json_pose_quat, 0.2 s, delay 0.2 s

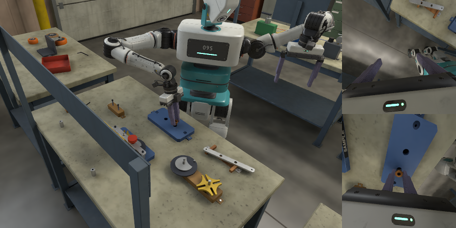R 375 -103 49, 9 19 -98, -90 43 0, 26. L 296 393 313, 0 0 -100, 0 -100 0, 128. Base. Camera 1364 60 862, -78 -15 -61, -21 98 3
{"right": {"position": [0.375, -0.103, 0.049], "rotation": [0.088, -0.531, 0.841, 0.056], "gripper": 0.026}, "left": {"position": [0.296, 0.393, 0.313], "rotation": [0.000, 1.000, 0.000, 0.001], "gripper": 0.128}, "base": [0.000, 0.000, 0.000]}

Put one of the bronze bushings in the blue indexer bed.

{"right": {"position": [0.375, -0.104, 0.040], "gripper": 0.000}}
